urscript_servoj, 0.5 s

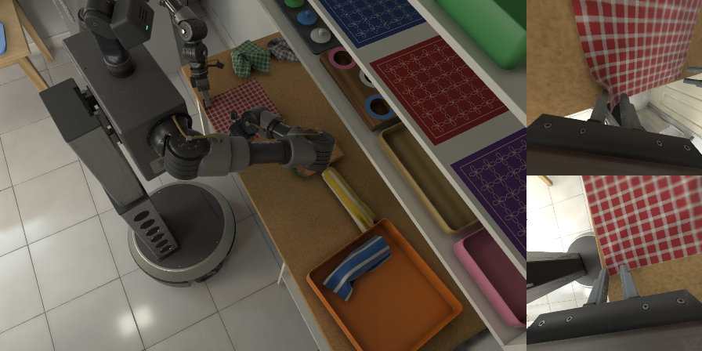R joints 72 24 -113 129 -53 -33 99, 303 -81 867, -2 34 -94, 99 -13 -6, 22. L joints 72 43 -111 123 -43 -14 134, 334 152 868, -11 -45 -88, -36 -81 46, 22. Torso joints 821. Base. Camera -63 -752 2175, 27 35 -90, 82 -57 2
servoj([1.2631, 0.4270, -1.9700, 2.2517, -0.9221, -0.5778, 1.7320]) # right
rq_move(205) # right
servoj([1.2531, 0.7573, -1.9348, 2.1485, -0.7448, -0.2417, 2.3439]) # left
rq_move(205) # left
set_torso([0.821])
set_base([0.000, 0.000, 0.0000])

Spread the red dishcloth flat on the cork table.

servoj([1.3677, 0.4166, -1.9566, 2.3754, -0.9889, -0.5477, 1.8971]) # right
rq_move(177) # right
servoj([1.3714, 0.7856, -1.9402, 2.2260, -0.7919, -0.1936, 2.3738]) # left
rq_move(176) # left
set_base([0.000, 0.000, -0.0001])
